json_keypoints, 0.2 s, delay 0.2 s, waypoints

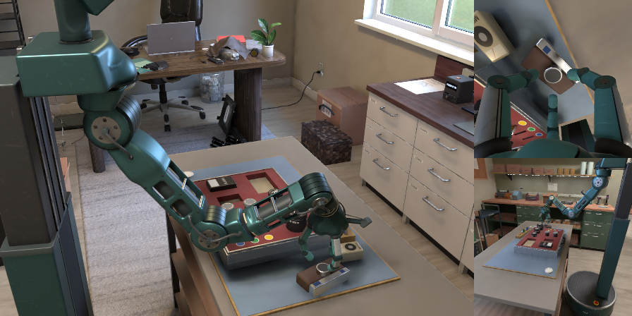R 567 -35 89, -1 0 -100, -76 -65 1, 54, tips 0 -35 152, 31 18 152, -30 18 152. Base. Camera 220 -1000 885, 11 89 -45, 99 -13 -1
{"arm": {"points": [567.2, -34.5, 209.3, 594.7, -10.8, 89.1, 538.5, -58.9, 89.5], "thumb": [0.0, -35.3, 152.2], "index": [30.7, 17.7, 152.2], "middle": [-30.4, 17.5, 152.4]}, "base": [0.0, 0.0, 0.000]}

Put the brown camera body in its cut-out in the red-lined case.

{"arm": {"points": [566.8, -34.5, 200.0, 594.8, -10.9, 79.8, 538.3, -59.2, 80.2], "thumb": [0.0, -35.4, 152.4], "index": [31.0, 18.0, 152.3], "middle": [-30.5, 17.2, 152.4]}, "base": [-0.1, 0.0, 0.001]}
